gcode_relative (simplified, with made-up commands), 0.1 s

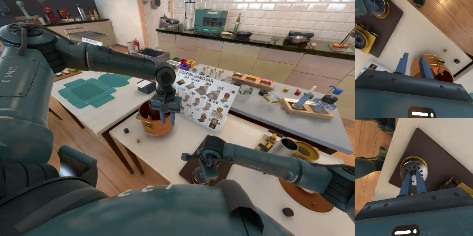R 331 2 63, 0 1 -100, 87 49 0, 13. L 419 200 230, -6 -2 -100, -15 99 -1, 30. Base. Head 22 45. Camera 105 30 603, 66 26 -70, 37 -93 0

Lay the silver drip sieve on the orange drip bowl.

T1 G91 G1 X0.0 Y0.1 Z-0.4 A0.3 B0.1 C0.1 S23.7
T2 G91 G1 X0.0 Y0.0 Z0.0 A0.0 B0.0 C0.0 S30.5
